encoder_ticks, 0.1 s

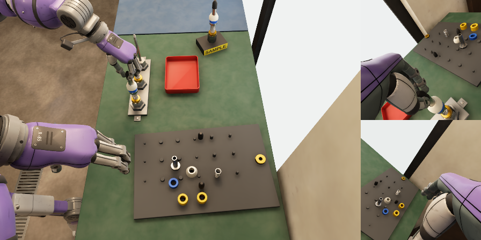R joints 135 30 -65 118 -96 111 -97, 417 -46 381, 0 0 -100, 100 0 0, 96, tips 15 -12 123, 21 106 124, 4 106 125, -13 107 122. L joints 142 84 -113 116 90 -55 6, 468 316 188, 1 0 -100, -90 44 0, 9, tips 17 -35 124, 24 -57 125, 6 -60 125, -10 -41 59. Torso joints 438. Base. Camera 560 -245 806, 6 51 -86, 98 -17 -4
3586,2391,1308,3388,954,3309,948,96,15,-12,123,21,106,124,4,106,125,-13,107,122,3666,3008,764,3370,3074,1418,2118,9,17,-35,124,24,-57,125,6,-60,125,-10,-41,59,438,0,0,2048

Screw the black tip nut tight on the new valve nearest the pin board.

3586,2391,1308,3388,954,3309,948,96,15,-12,123,21,106,124,4,106,125,-13,107,122,3658,3003,770,3344,3133,1421,2019,0,17,-53,117,21,-48,121,5,-50,120,-10,-41,58,438,0,0,2048
